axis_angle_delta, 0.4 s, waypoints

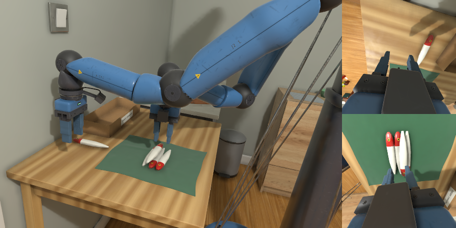R 407 96 845, 0 0 -100, 99 14 0, 33. L 655 248 857, 0 1 -100, 12 -99 -1, 50. Base. Camera 170 798 1220, 28 -89 -36, -94 -33 11

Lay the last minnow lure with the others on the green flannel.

right position: -7.2 -11.0 -0.7; rotation: 0.03 -0.07 1.00 27.3
left position: 0.7 -9.4 -2.3; rotation: 0.99 0.14 -0.04 9.3; gripper: 4.2
base: 0.0 0.0 0.0
